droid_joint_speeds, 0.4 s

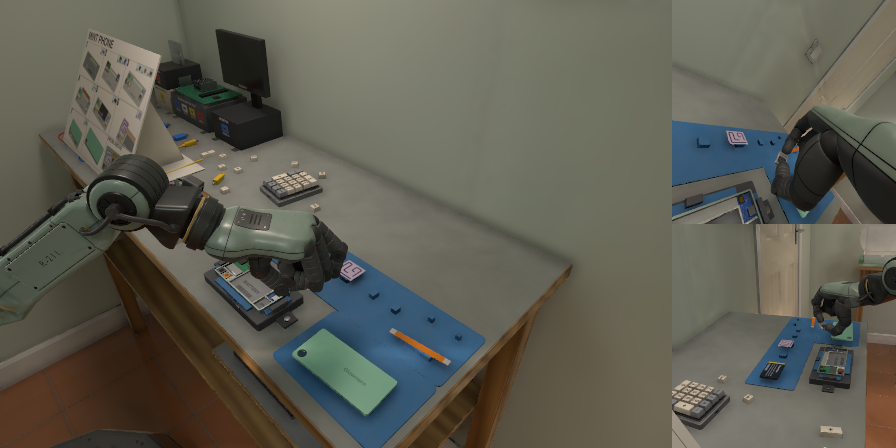R joints 52 -8 133 -3 -64 5, 384 -377 56, 24 -30 -92, 50 -77 39, 7, tips 22 37 129, 25 72 131, 8 54 75, -14 52 68. Torso joints 554. Camera 40 -660 461, 67 48 -56, 58 -82 -2

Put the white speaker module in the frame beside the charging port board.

[0.42, 0.13, 0.08, 0.96, -0.79, -1.20, 1.00, 0.003, 0.002, -0.001, 0.000, 0.000, 0.000, 0.000, 0.000, 0.000, 0.000, 0.000, 0.000, 0.000]
